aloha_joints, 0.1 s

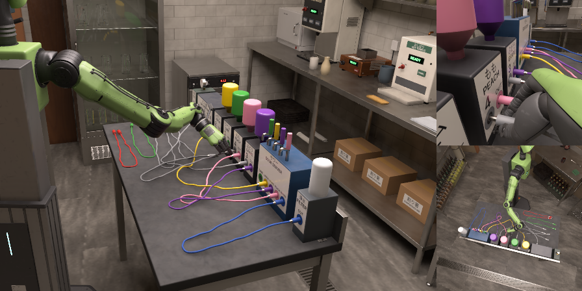R joints 9 52 63 -97 150, 312 -717 73, 12 -57 -81, -94 -34 10, 4, tips 15 33 124, 16 58 126, 6 45 63, -10 43 55. Torso joints 778. Base. Camera -1282 -604 845, 90 -4 -42, -3 -100 4
[0.149, 0.912, 1.107, -1.691, 2.623, 0.04, 0.015, 0.033, 0.124, 0.016, 0.058, 0.126, 0.006, 0.045, 0.063, -0.010, 0.043, 0.055, 0.778, 0.000, 0.000, 0.000]

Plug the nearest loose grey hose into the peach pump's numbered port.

[0.159, 0.911, 1.090, -1.672, 2.626, 0.00, 0.019, 0.059, 0.113, 0.021, 0.032, 0.114, 0.006, 0.045, 0.063, -0.010, 0.043, 0.056, 0.778, 0.000, 0.000, -0.001]
